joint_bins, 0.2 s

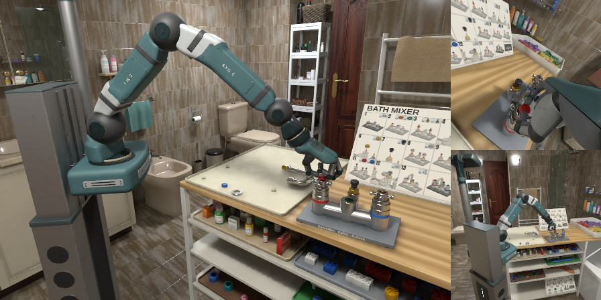R joints 16 35 97 9 23, 680 -155 999, 13 21 -97, 82 -57 -2, 8, tips 18 31 106, 19 62 108, 6 45 63. Torso joints 671. Base. Camera 357 -924 1359, 6 95 -31, 100 -8 -4

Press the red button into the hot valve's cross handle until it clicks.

129 128 128 128 128 0 128 128 128 128 128 128 128 128 128 128 128 128 128
